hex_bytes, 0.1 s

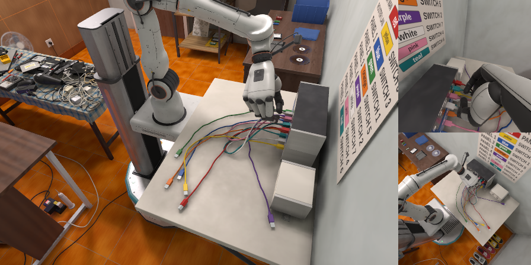R 244 570 596, 42 89 -17, -45 4 -89, 3, tips 24 49 154, 25 85 157, 9 62 105, -14 58 94, -31 56 84. Base. Camera 698, -4 73 68, 100 5 0

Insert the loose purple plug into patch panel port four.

7E28067FB800800800F1680080080080D800800800800800800800800800800800800800800
